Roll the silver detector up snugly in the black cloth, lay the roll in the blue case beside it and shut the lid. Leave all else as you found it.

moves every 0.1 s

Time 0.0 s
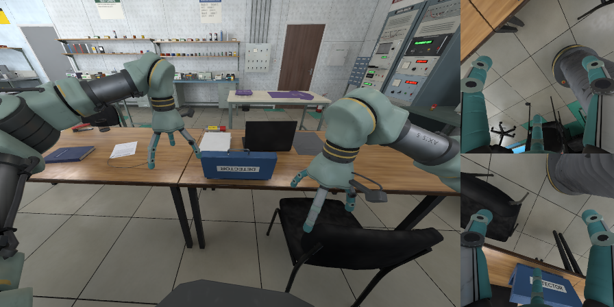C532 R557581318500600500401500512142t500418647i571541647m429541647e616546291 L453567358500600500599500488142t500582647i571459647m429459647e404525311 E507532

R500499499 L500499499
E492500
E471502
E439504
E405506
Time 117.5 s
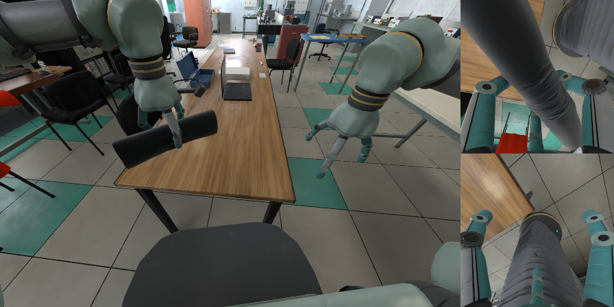C545 R568575324500600500537500407142t500418646i571541647m429541647e627533290 L461563329500600500561500421054t500538648i526480647m473480647e400512295 E494545

B500511495
B501510495
B501510496
B501509496
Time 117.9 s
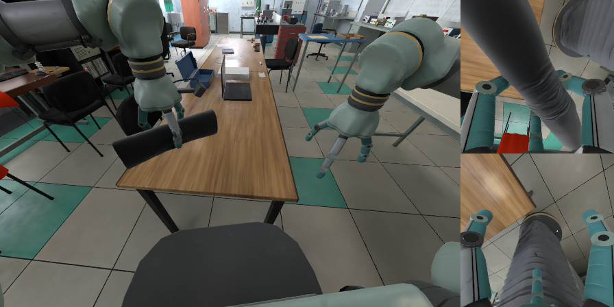C545 R569575324500600500537500407142t500418646i571541647m429541647e627533290 L461563329500600500561500421054t500538648i526480647m473480647e400512295 E494545

B500509497
B500508497
B501506497
B501504498
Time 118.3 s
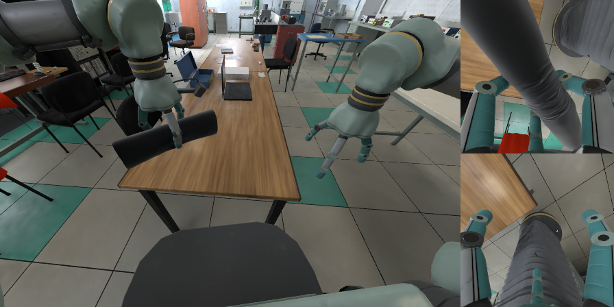C545 R569575324500600500537500407142t500418646i571541647m429541647e627533289 L461563329500600500561500421054t500538648i526480647m473480647e400512295 E494545

B500503499
hold
hold
hold
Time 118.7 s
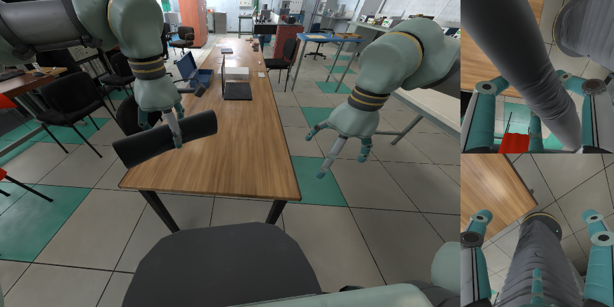C545 R569575324500600500537500407142t500418646i571541647m429541647e628533289 L461563329500600500561500421054t500538648i526480647m473480647e400512295 E494545

B500501500
hold
B501502499
hold
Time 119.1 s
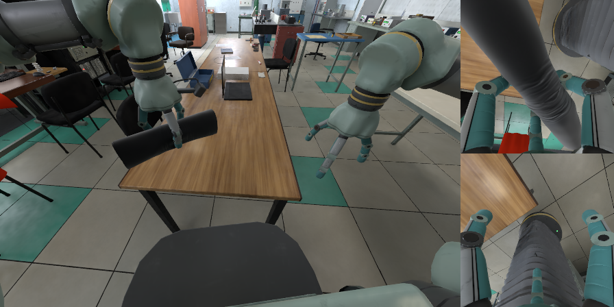C545 R569575324500600500537500407142t500418646i571541647m429541647e627533289 L461563329500600500561500421054t500538648i526480647m473480647e400512295 E494545

B500503499
B500503499
B500503498
B500503498
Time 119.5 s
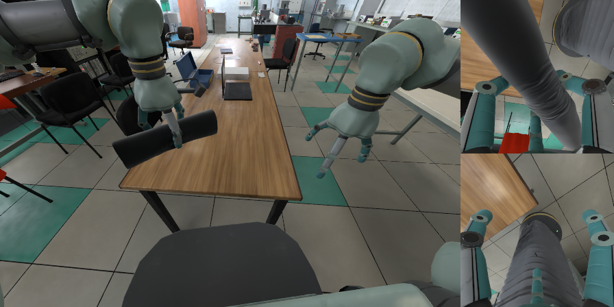C545 R569575324500600500537500407142t500418646i571541647m429541647e627533289 L461563329500600500561500421054t500538648i526480647m473480647e400512295 E494545

B500504498
B501504498
B501504498
B500505499
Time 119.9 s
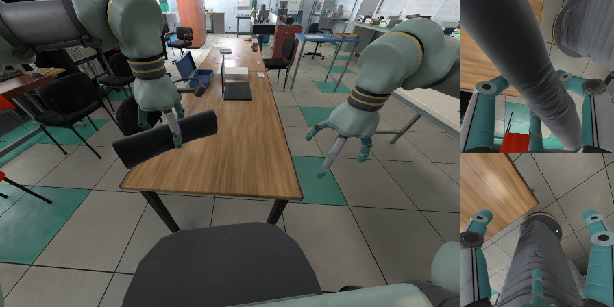C545 R569575324500600500537500407142t500418646i571541647m429541647e627533289 L461563329500600500561500421054t500538648i526480647m473480647e400512295 E494545

B500506498
B500506498
B501506497
B500506498
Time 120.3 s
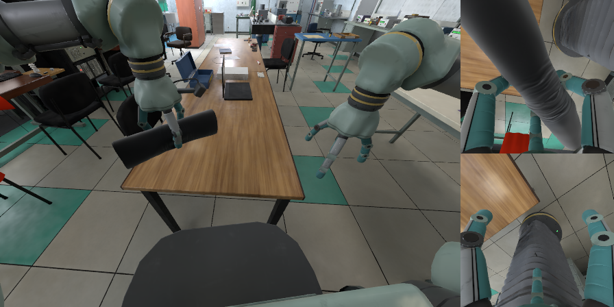C545 R569575324500600500537500407142t500418646i571541647m429541647e627533290 L461563329500600500561500421054t500538648i526480647m473480647e400512295 E494545

B501506497
B500506497
B501507497
B500508497
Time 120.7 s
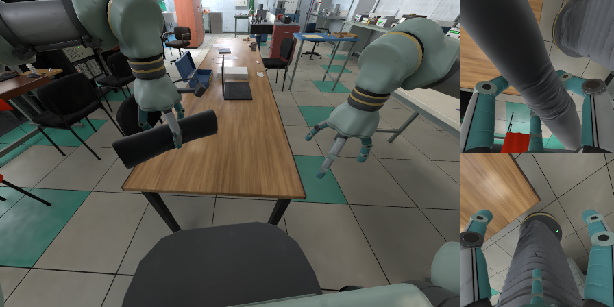C545 R568575324500600500537500407142t500418646i571541647m429541647e627533289 L461563329500600500561500421054t500538648i526480647m473480647e400512295 E494545

B501508497
B501508496
B501509496
B500509496
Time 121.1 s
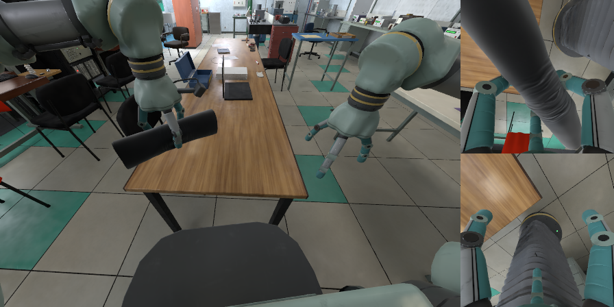C545 R569575324500600500537500407142t500418646i571541647m429541647e627533289 L461563329500600500561500421054t500538648i526480647m473480647e400512295 E494545

B500509497
B501509496
B501510496
B501510496
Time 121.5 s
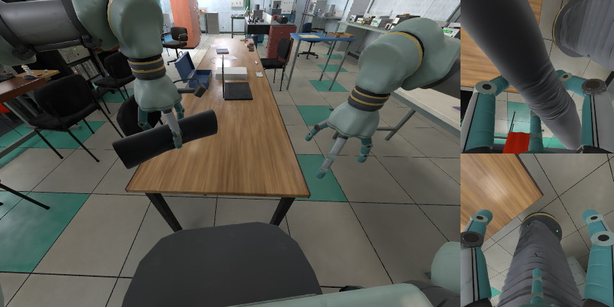C545 R569575324500600500537500407142t500418646i571541647m429541647e627533290 L461563329500600500561500421054t500538648i526480647m473480647e400512295 E494545

B501511496
B501511495
B501511495
B501511495
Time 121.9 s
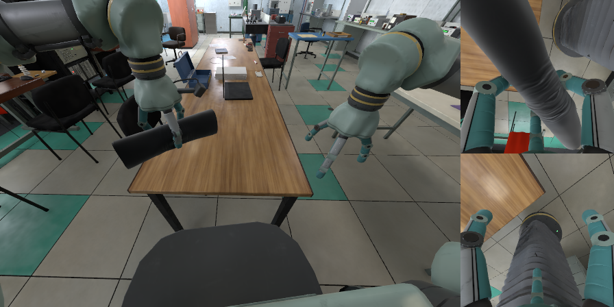C545 R569575324500600500537500407142t500418646i571541647m429541647e627533289 L461563329500600500561500421054t500538648i526480647m473480647e400512295 E494545

B501512495
B501512495
B501512495
B501512495
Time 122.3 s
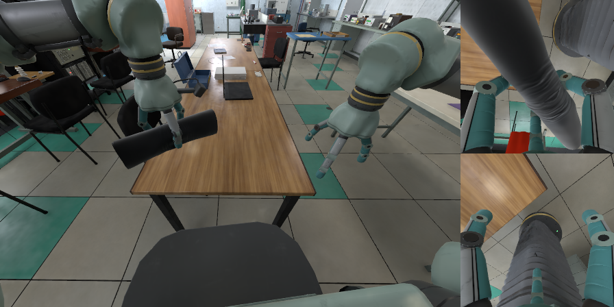C545 R569575324500600500537500407142t500418646i571541647m429541647e627533289 L461563329500600500561500421054t500538648i526480647m473480647e400512295 E494545

B501513495
B501513495
B501513494
B501514494
